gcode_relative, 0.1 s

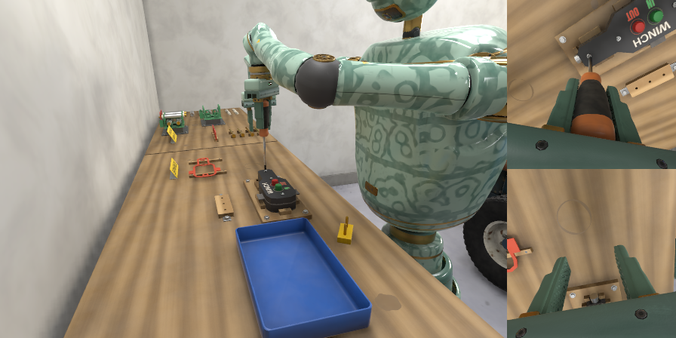R 400 -314 148, 0 0 -100, -100 -2 0, 50. L 429 -126 202, 0 1 -100, 69 73 1, 29. Base. Camera 611 670 375, -17 -92 -35, -98 20 -5

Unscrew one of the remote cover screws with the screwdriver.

T2 G91 G1 X-0.4 Y-1.2 Z0.3 A0.0 B0.0 C-10.3 S0.0
